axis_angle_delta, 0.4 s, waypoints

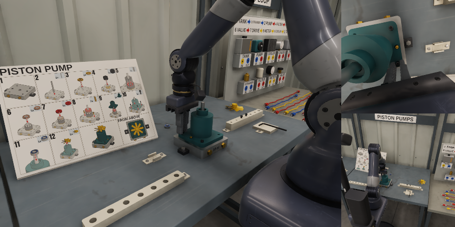R 452 51 55, 0 0 -100, -12 99 0, 13. Base. Camera -19 519 352, 70 -62 -34, -66 -75 1

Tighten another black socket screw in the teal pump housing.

position: -0.2 0.4 0.0; rotation: 0.00 0.00 1.00 48.9
base: 0.0 0.0 0.0
